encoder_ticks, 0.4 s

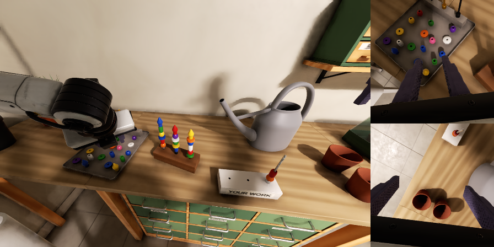R joints 155 54 -125 84 -58 115 -85, 392 -387 328, 0 0 -100, 94 34 0, 128. L joints 133 47 -119 133 -100 93 119, 435 281 154, 47 39 -79, 64 -76 0, 39. Torso joints 306. Base. Head 6 35. Camera 157 9 442, 81 9 -57, 10 -99 0
3812,2668,627,2999,1389,3354,1082,128,3565,2583,692,3559,915,3104,3401,39,306,0,0,2048,2116,2446

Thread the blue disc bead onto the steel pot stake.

3812,2668,627,2999,1389,3355,1082,128,3473,2590,609,3510,837,3120,3545,39,306,0,0,2048,2116,2446
